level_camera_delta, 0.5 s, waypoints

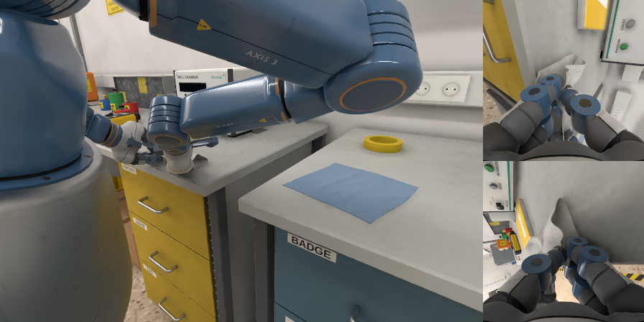R -160 220 613, -15 60 78, 14 80 -59, 0, tips 0 -6 116, 16 9 120, -17 8 120. L -253 219 680, 50 58 65, 35 -82 46, 0, tips 0 4 116, 17 -9 120, -17 -10 120. Camera 1135, -1 35 94, 100 4 0

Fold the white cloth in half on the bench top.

R498507498502500503500t500506496i499495498m502495498 L495507496502487499500t500494496i498504498m501506498
